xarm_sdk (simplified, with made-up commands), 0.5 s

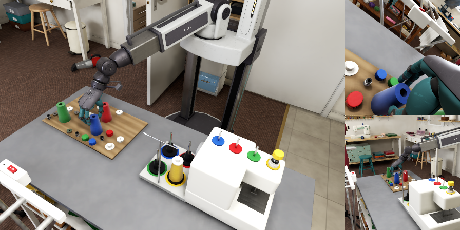R 724 -160 88, 1 0 -100, 100 -6 1, 47, tips 15 17 122, 23 79 123, 6 81 123, -9 31 76, -18 32 69. Base. Camera 1201 523 798, -65 -39 -65, -56 82 6
arm.set_servo_cartesian([724.4, -160.1, 87.6, 179.5, -0.1, 86.6])
arm.set_gripper_position(432)
arm.move_thumb(15.3, 17.4, 121.7)
arm.move_index(23.5, 79.0, 123.0)
arm.move_middle(6.0, 80.5, 122.8)
arm.move_ring(-8.6, 30.6, 76.2)
arm.move_little(-18.3, 31.8, 68.7)
base.move(0.0, 0.0, 0.0)

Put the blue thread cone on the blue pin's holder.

arm.set_servo_cartesian([725.1, -160.4, 87.4, 179.5, -0.1, 86.6])
arm.set_gripper_position(402)
arm.move_thumb(15.0, 18.3, 122.1)
arm.move_index(23.6, 76.5, 122.9)
arm.move_middle(6.1, 77.0, 122.8)
arm.move_ring(-8.8, 31.0, 78.2)
arm.move_little(-17.4, 32.0, 70.9)
base.move(0.0, 0.3, 0.0)
